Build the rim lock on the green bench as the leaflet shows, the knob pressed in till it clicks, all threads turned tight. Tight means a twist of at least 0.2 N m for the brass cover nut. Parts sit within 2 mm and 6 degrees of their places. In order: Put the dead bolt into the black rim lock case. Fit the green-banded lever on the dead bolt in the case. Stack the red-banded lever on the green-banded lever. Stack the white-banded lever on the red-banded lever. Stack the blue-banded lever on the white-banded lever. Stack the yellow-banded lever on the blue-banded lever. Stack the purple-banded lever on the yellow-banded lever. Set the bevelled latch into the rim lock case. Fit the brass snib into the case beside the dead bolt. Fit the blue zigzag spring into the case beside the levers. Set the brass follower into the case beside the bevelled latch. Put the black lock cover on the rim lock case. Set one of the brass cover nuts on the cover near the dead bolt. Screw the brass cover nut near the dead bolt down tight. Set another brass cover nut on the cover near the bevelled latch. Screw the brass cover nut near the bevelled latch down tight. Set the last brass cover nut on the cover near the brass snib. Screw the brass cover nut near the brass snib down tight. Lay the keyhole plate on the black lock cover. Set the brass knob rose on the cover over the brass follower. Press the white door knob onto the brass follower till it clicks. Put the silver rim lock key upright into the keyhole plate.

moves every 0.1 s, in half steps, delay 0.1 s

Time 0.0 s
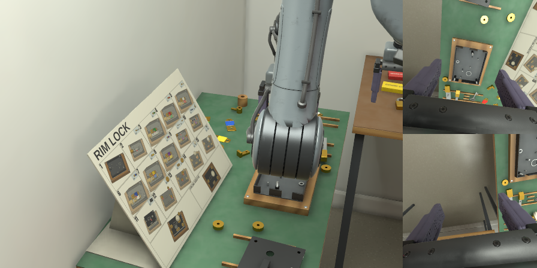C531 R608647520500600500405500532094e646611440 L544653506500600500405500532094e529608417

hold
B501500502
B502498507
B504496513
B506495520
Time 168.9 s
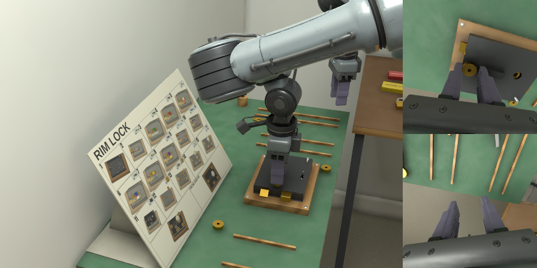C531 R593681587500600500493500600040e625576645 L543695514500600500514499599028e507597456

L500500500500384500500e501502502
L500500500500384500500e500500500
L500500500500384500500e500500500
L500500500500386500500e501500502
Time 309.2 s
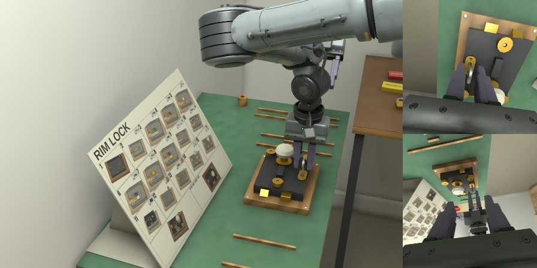C531 R575662572478571433595500469050e647568642 L559691522500600501405500532020e510590476

L500472500
L497446497
L492428488e481442494
L482424470500500500540e476418485
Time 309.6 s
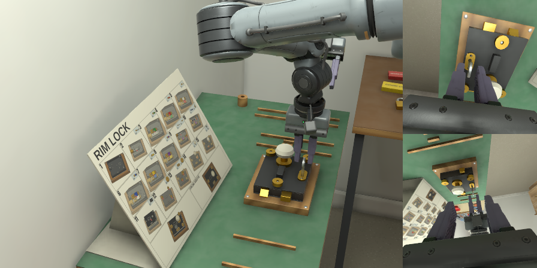C531 R575662572478571433595500469050e647568642 L559685522500600501405500532020e509587475

L461446439e467424446
L444472413
L438490401
L438498403
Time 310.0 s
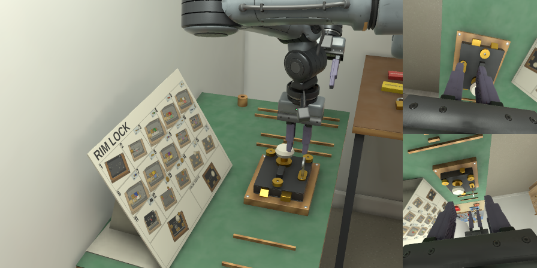C531 R575662572478571433595500468050e647568642 L550672509500600501405500532031e502572463

L438502407
L444502415e504478385
L460500437
L475500464
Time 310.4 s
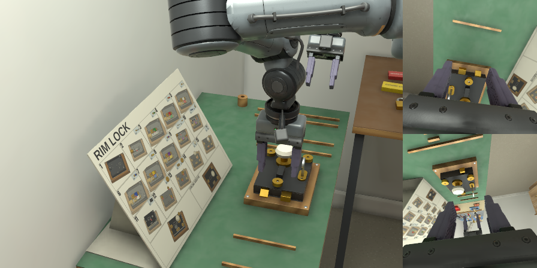C531 R575662572478571433595500468050e647568642 L537672488501600501405500532060e500568434

L491500484
L497500497
hold
hold
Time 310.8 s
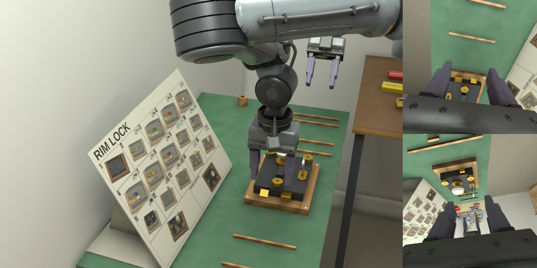C531 R575662572478571433595500469050e647568642 L534672483501600501405500532060e501567427

hold
hold
hold
hold
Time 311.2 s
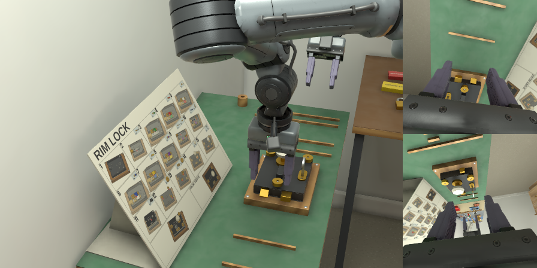C531 R575662572478571433595500469050e647568642 L534672484500600501405500532060e501567427

hold
hold
hold
hold
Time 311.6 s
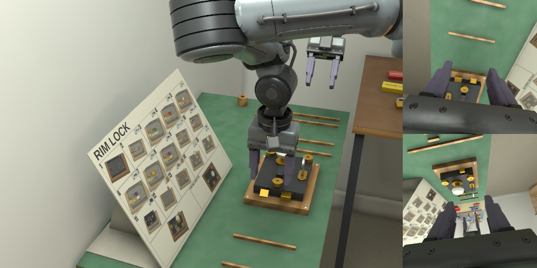C531 R575662572478571433595500469050e647568642 L534672484500600501405500532060e501567427

done
